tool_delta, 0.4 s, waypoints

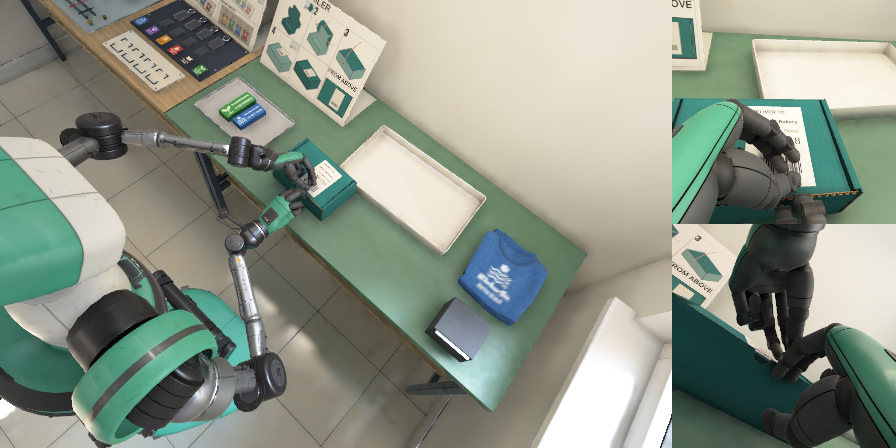R -16 920 514, 58 60 56, 44 -80 40, 32, tips 15 24 124, 23 69 125, 7 74 126, -10 41 66, -21 39 59. L 18 879 551, 56 73 -40, -57 -1 -82, 5, tips 16 -38 125, 24 -59 126, 6 -58 126, -10 -41 62, -22 -40 55. Base. Camera 974, 10 89 44, 99 -11 0

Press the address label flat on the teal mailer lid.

R480516459499500500519t500490500i500510500m500506499r500500500l500500500 L488495447500500500545t500524500i500480499m500479499r499500502l500500502 B500500500
